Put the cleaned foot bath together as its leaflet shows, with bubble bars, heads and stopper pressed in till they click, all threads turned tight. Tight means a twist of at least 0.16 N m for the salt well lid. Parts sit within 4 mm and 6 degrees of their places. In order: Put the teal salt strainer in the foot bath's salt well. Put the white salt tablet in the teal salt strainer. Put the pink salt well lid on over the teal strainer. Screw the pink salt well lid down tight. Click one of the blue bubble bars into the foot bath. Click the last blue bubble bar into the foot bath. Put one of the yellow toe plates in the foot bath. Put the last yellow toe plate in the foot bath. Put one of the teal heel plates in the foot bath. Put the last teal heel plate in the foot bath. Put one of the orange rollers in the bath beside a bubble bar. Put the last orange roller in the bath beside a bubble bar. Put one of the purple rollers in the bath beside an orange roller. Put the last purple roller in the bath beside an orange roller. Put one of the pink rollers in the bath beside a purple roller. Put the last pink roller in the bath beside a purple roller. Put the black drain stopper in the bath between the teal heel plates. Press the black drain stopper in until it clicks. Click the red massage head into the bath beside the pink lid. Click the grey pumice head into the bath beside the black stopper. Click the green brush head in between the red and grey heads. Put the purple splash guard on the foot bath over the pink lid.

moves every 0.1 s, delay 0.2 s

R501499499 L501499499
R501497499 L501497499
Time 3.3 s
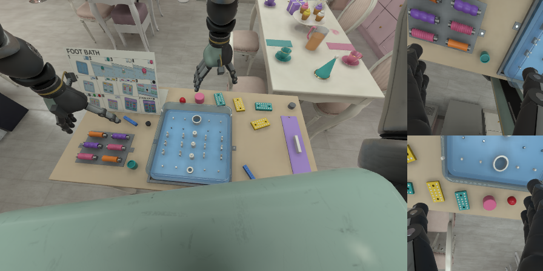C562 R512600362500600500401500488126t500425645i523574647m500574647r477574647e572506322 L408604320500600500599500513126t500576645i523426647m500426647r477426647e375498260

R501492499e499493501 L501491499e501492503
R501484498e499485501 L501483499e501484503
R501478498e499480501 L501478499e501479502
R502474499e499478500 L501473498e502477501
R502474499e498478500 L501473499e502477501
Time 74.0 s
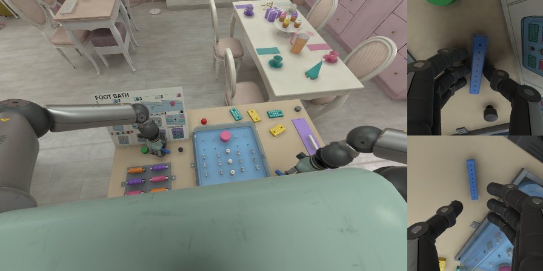C562 R603666292499600500423499437032t500474645i523524646m500524646r477524647e645547252 L443689331500600500535500594014t500520645i523482647m500488647r477482647e392573300

Lt500482493i500510497m500508496r500510497
Lt500473487i500515494m500513493r500515494
R499500499 L499498499t500475487i500513495m500517492r500513495
R499507499 L500490499t500476488i500512495m500520491r500513495
R499516499 L502480499500499500500
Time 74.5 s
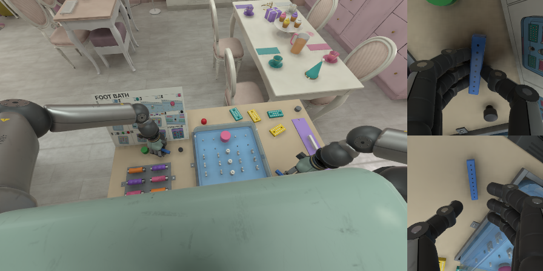C562 R603666292499600500423499437032t500474645i523524646m500524646r477524647e645547252 L443689331500600500535500594010t500515643i523487645m500487647r477487645e392573300

R499524499 L510472499500497500500e501485506
R499527499 L519468498500496500500
R500524499501500499500 L529467499500494500500
R500517499 L536469498500493500500
R499508499 L540472498500492500500
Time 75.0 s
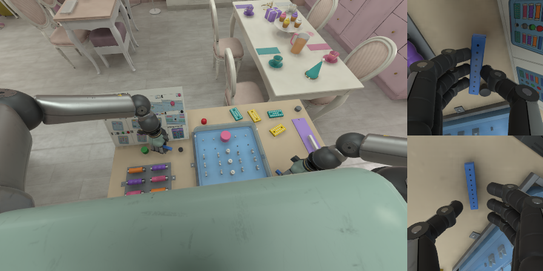C562 R603677292500600500423500437032t500474645i523524646m500524646r477524647e644551258 L449676331500600500531500595010t500515643i523487645m500488647r477487645e392567302

R499502499 L544474498500492500500
L546477498499491500500e539486522
L545479498499491500500e541482521
L546480499500491500500e544479519
L547484498500490500500e544485515
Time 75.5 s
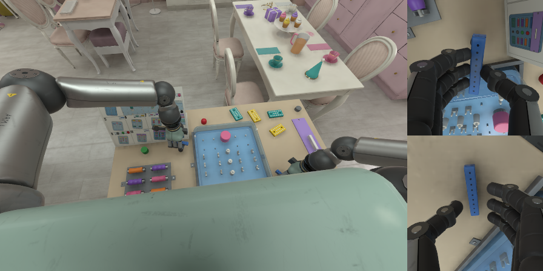C562 R603681292500600500423500437032t500474645i523524646m500524646r477524647e644553261 L473662330500600500515500599010t500515643i523487645m500488647r477487645e406562311

L548489498500490500500e545495511
L547497497500491500500e549494509
L544510498500492500500e547498505
L537521499501493500500
L525531498501494499500
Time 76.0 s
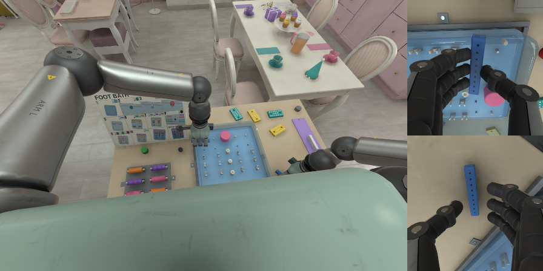C562 R603681292500600500423500437032t500474645i523524646m500524646r477524647e643553261 L499657330500600500497500600010t500515643i523487645m500488647r477487645e431555319

L512535498500495499500e517530495
L504530499500497499500t500477489i500512495m500520490e510526495
L500521499501499500500
L500509498
L500502498
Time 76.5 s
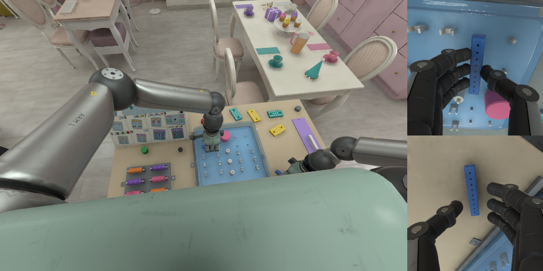C562 R603681292500600500423500437032t500474645i523524646m500524646r477524647e643553261 L509674329500600500488500599010t500515643i523487645m500488647r477488645e446568317

hold
hold
hold
hold
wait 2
L497505500497499499500
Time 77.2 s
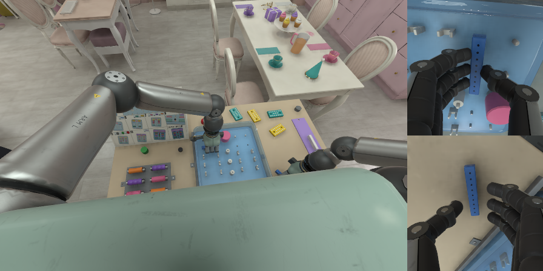C562 R603681292500600500423500437032t500474645i523524646m500524646r477524647e643553261 L509675329500600500488500599010t500515643i523487645m500488647r477488645e446568317

L496510501495499499500
L497511501496500500500
L499508500
L500506499
L499505498
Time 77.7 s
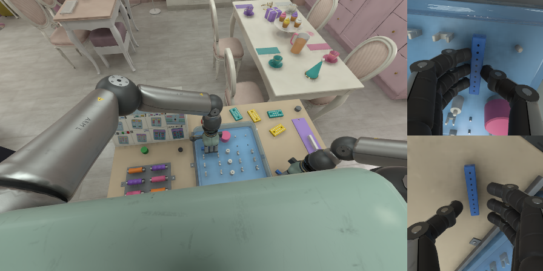C562 R603681292500600500423500437032t500474645i523524646m500524646r477524647e643553261 L509679330500600495488505599010t500515643i523487645m500488647r477488645e446570316

L499505498
L499506500
R499499499 L499507500
L498507499
L498508499
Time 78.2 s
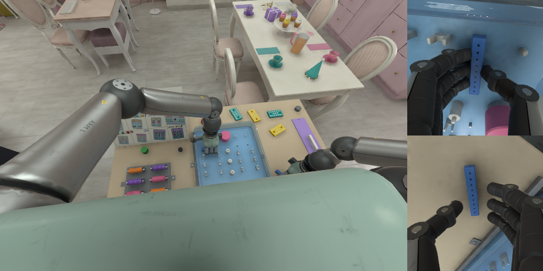C562 R603681292500600500423500437032t500474645i523524646m500524646r477524647e643553261 L509682330500600495488505599010t500516643i523488645m500488646r477488645e447573316

L498510499t500475487i500511496m500516494r500511496
hold
hold
L498504499
L498501499
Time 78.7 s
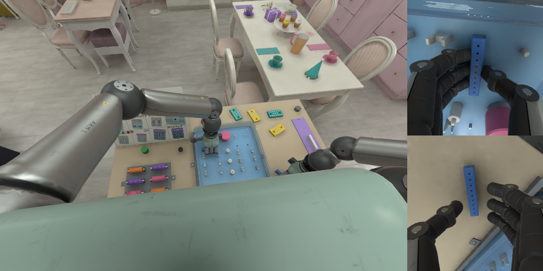C562 R603681293500600500423500437032t500474645i523524646m500524646r477524647e643554262 L509683330500600495488505599009t500515643i523488645m500488646r477488645e448573316

L498498499
L498496499
hold
hold
L499499498
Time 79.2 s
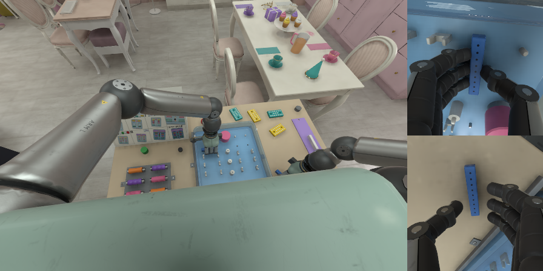C562 R603681292500600500423500437032t500474645i523524646m500524646r477524647e643553261 L509682329500600494488506599010t500515643i523487645m500488647r477487645e447573315

hold
hold
hold
L499499499
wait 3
R499500499 Lt500477488
R500504500500499500500 Lt500488495i500506498m500508497r500506498
R502509502 Lt500501500i500500501m500500501r500500501
R501513501500499500500 Li500499500m500499500r500499500
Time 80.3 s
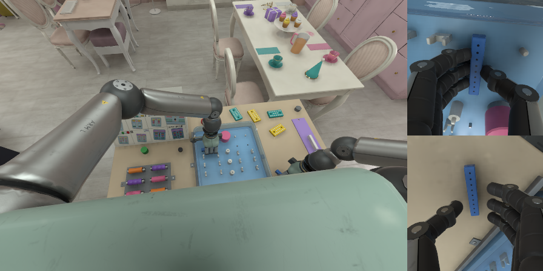C562 R603681292500600500423500437032t500474645i523524646m500524646r477524647e643553261 L509683330500600495488505599010t500515643i523487645m500488647r477487645e447573316

R499515500t500501500i500499500m500499500r500498500
R499513500t500504500i500496500m500496500r500496500 Lt500500499i500499499m500499499r500499499
R499509499t500505499i500497499m500497499r500497499 Lt500499500i500500499m500501500r500500499
Rt500500501i500499500m500499500r500499500 Lt500502500i500497500m500497500r500497500
Rt500502500i500498500m500497500r500497500 Lt500503500i500496500m500496500r500496500
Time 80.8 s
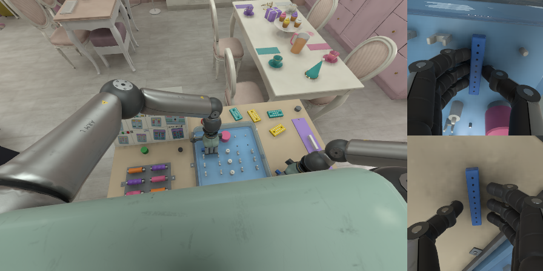C562 R603688293500600500424500435030t500475644i523523646m500523646r477523647e642557266 L509683330500600495488505599014t500518644i523486645m500486647r477486646e447573316

Rt500504501i500497501m500496501r500496501 Li500497500r500497500
Ri500496500r500496500 Lt500502500i500498500m500497499r500497500
Rt500505500i500496500m500495500r500495500 Lt500502501i500498501m500496500r500498501
Rt500505500i500495500m500494500r500494500 Li500498501m500497500r500498501
Rt500505500m500495500 Li500498501r500498501
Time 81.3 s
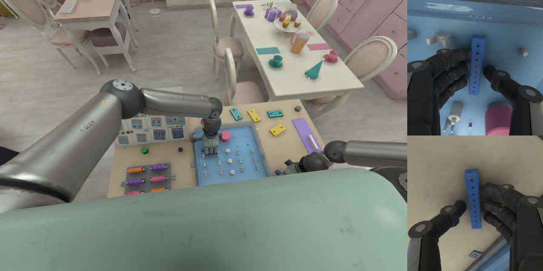C562 R603689293500600500424500435021t500480645i523519647m500518647r477518647e642558267 L509683330500600495488505599021t500520644i523482645m500482647r477482645e447573316

Rt500505500i500495500m500495500r500495500 Lt500501501
Rt500500499i500495500m500500499r500499500
Rt500507497i500497499m500496498r500496498
R500500499t500518492i500493497m500490496r500491496 Li500499500
Rt500528486i500488494m500485494r500485494
